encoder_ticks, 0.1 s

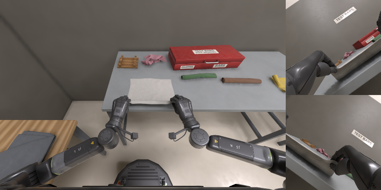R joints 26 59 -72 127 -58 -57 105, 434 -168 915, 79 17 -59, 58 12 81, 0, tips 15 43 122, 21 56 125, 4 54 124, -12 51 121, -28 53 109. L joints 13 37 -57 124 -56 -52 82, 434 78 915, 79 -18 -59, -57 12 -81, 0, tips 13 -43 126, 17 -53 126, 3 -50 126, -12 -47 122, -28 -49 109. Torso joints 311. Base. Head 0 49. Camera 81 -1 1397, 64 0 -77, 0 -100 0
2344,2716,1233,3487,1385,1404,3241,0,15,43,122,21,56,125,4,54,124,-12,51,121,-28,53,109,2198,2470,1398,3460,1406,1459,2986,0,13,-43,126,17,-53,126,3,-50,126,-12,-47,122,-28,-49,109,311,0,0,2048,2048,2601

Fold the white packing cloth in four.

2409,2729,1254,3515,1551,1433,3152,0,17,58,116,20,46,121,4,51,123,-12,51,121,-28,53,109,2271,2476,1406,3489,1581,1426,2883,0,18,-70,114,20,-37,119,4,-42,122,-12,-47,122,-28,-49,109,311,0,0,2048,2048,2601
